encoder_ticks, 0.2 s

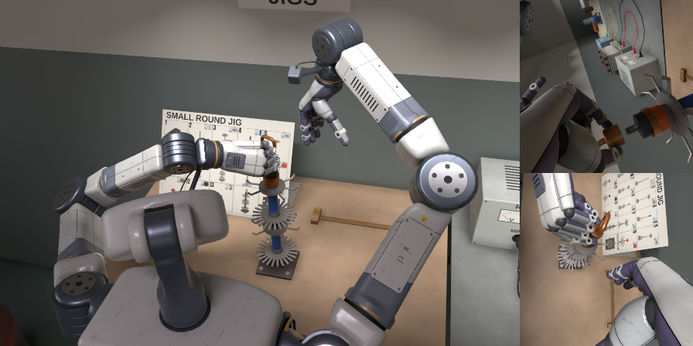R joints 124 27 -83 72 115 -107 -3, 504 -130 447, -23 -35 -91, 50 76 -42, 96, tips 15 -13 123, 21 106 124, 4 106 125, -13 107 121, -28 104 102. L joints 81 38 -52 125 66 -59 -43, 513 3 373, 89 -24 -39, 27 96 3, 12, tips 16 -28 124, 16 -64 126, 7 -45 63, -10 -43 56, -22 -42 51. Torso joints 632. Base. Camera -361 -301 1075, 73 27 -63, 29 -95 -8
3454,2352,1100,2866,3358,834,2016,96,15,-13,123,21,106,124,4,106,125,-13,107,121,-28,104,102,2967,2477,1456,3470,2796,1373,1560,12,16,-28,124,16,-64,126,7,-45,63,-10,-43,56,-22,-42,51,632,0,0,2048

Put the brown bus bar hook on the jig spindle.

3454,2352,1100,2866,3358,834,2017,96,15,-12,123,21,106,124,4,106,126,-13,107,121,-28,104,102,2965,2479,1451,3474,2790,1372,1557,0,16,-45,119,18,-47,120,7,-45,63,-10,-43,55,-21,-42,51,632,0,0,2048
